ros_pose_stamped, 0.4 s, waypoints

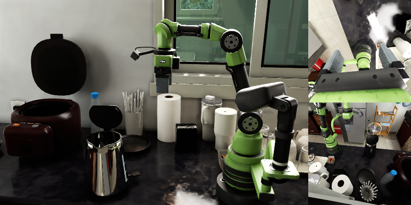R 276 -18 377, 0 0 -100, 0 -100 0, 90. Camera 165 946 638, 14 -94 -31, -99 -15 0
pose: {position: {x: 0.2758, y: -0.0180, z: 0.3767}, orientation: {x: -1.000, y: 0.000, z: -0.001, w: 0.001}}
gripper: {position: 0.0899}

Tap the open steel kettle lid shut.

pose: {position: {x: 0.3614, y: -0.0800, z: 0.3575}, orientation: {x: -0.977, y: -0.200, z: -0.023, w: -0.066}}
gripper: {position: 0.0700}
